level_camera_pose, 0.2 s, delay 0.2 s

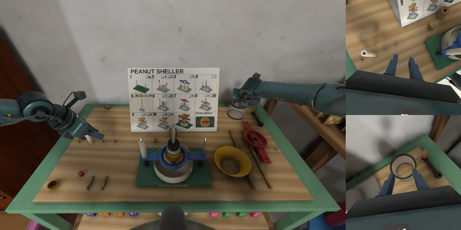R 335 426 604, 24 74 62, 94 0 -35, 48. L -277 404 373, 29 88 37, 79 0 -61, 29. Base. Head 0 40. Camera 549, 0 64 77, 100 0 0
R584606401524574562594500465048 L431601343529588537579500439029 B500500500 E500500

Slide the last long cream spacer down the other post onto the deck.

L410606352520587545591501458029
